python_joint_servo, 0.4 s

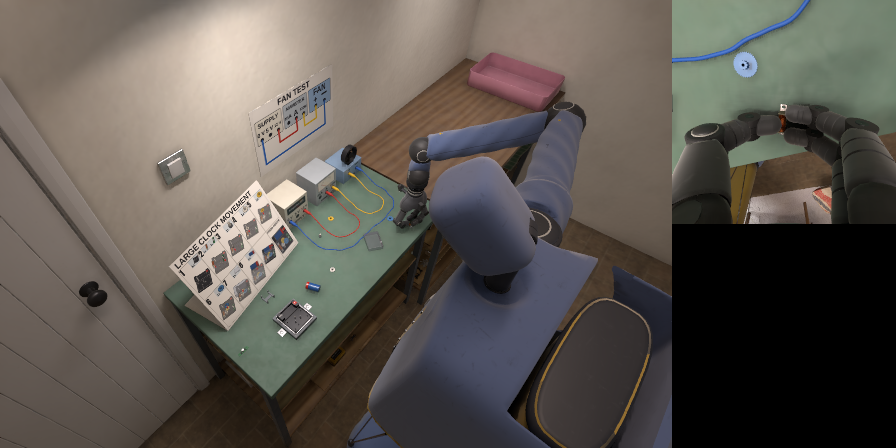R joints 84 81 -106 120 -71 -13 -126, 509 -539 6, 0 -1 -100, -28 -96 1, 3, tips 0 -15 158, 15 11 160, -15 11 160. Torso joints 727. Base. Camera 2 434 1233, 44 -48 -76, -74 -68 -1
arm.servo_j([1.458, 1.411, -1.844, 2.097, -1.248, -0.220, -2.203])
arm.gripper.move(0.003)
arm.move_thumb(0.000, -0.015, 0.158)
arm.move_index(0.015, 0.011, 0.160)
arm.move_middle(-0.015, 0.011, 0.160)
torso.move(0.727)
base.move(0.000, 0.000, 0.000)

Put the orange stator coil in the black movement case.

arm.servo_j([1.461, 1.413, -1.840, 2.099, -1.253, -0.218, -2.202])
arm.gripper.move(0.000)
arm.move_thumb(0.000, -0.012, 0.157)
arm.move_index(0.015, 0.009, 0.159)
arm.move_middle(-0.015, 0.009, 0.159)
